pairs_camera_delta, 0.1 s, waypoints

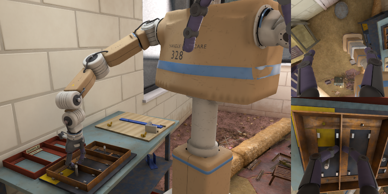R -298 294 941, -8 91 40, 48 -31 82, 5, tips 0 -9 144, 0 13 146. L 116 -71 287, 1 97 25, -64 -18 75, 126, tips 0 75 146, 0 -74 147. Base. Camera 1391, -1 -97 -25

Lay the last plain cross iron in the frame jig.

R: position x=+0 y=-18 z=-4 rotation rx=+0.3 ry=+0.0 rz=+0.0 grip=+4 thumb thumb_x=+0 thumb_y=-4 thumb_z=+1 index index_x=+0 index_y=+1 index_z=+0 | L: position x=+1 y=+0 z=+0 rotation rx=+0.1 ry=+0.0 rz=+0.0 | base forward=+0 left=+0 turn_left=+0.1
